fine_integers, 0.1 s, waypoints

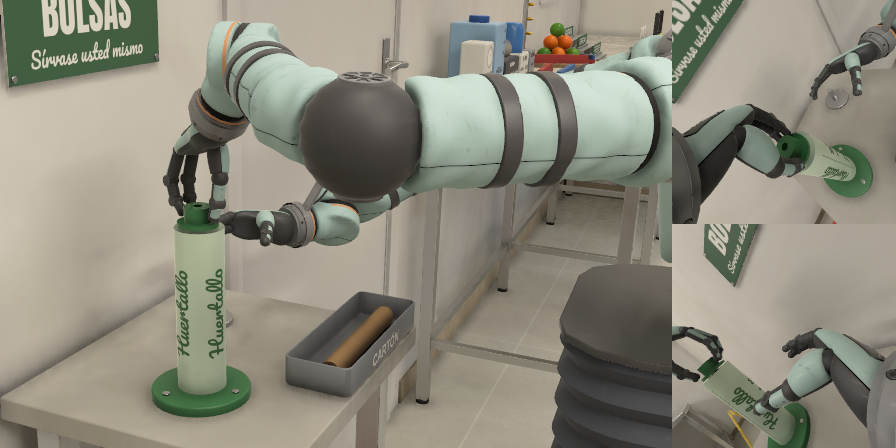R 615 64 157, -18 98 1, 98 18 -1, 76, tips 12 -5 105, 18 83 105, 4 84 105. L 584 193 233, -1 1 -100, -92 39 1, 35, tips 13 -16 104, 18 -63 105, 3 -63 105. Base. Camera 74 1046 519, 36 -89 -29, -92 -38 2
61465,6395,15702,-10716,-12806,-10706,7610,1249,-523,10470,1786,8335,10536,375,8359,10543,58431,19322,23338,-17360,26168,199,3452,1277,-1593,10428,1798,-6299,10531,297,-6311,10496,0,0,0

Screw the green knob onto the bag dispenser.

61510,6357,15726,-10753,-12895,-10708,7629,1264,-595,10455,1779,8333,10537,287,8351,10528,58692,19213,23338,-22450,21934,60,2439,1277,-2093,10427,1798,-5799,10531,297,-5811,10496,6,-7,0
